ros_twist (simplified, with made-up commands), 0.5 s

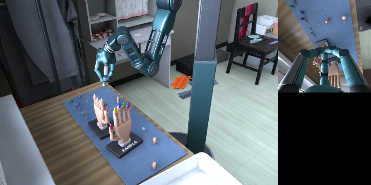R 356 281 204, 15 14 -98, -98 15 -12, 3, tips 0 -9 152, 9 5 152, -9 5 152. Base. Camera -41 1267 783, 19 -82 -53, -98 -20 -4

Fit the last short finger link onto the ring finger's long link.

twist: {linear: {x: -0.006, y: 0.198, z: 0.050}, angular: {x: -0.22, y: 0.16, z: 0.41}}
gripper: {position: 0.000}
thumb: {thumb_x: 0.000, thumb_y: 0.000, thumb_z: 0.000}
index: {index_x: 0.000, index_y: 0.000, index_z: 0.000}
middle: {middle_x: 0.000, middle_y: 0.000, middle_z: 0.000}
cmd_vel: {linear: {x: 0.000, y: 0.000}, angular: {z: 0.000}}
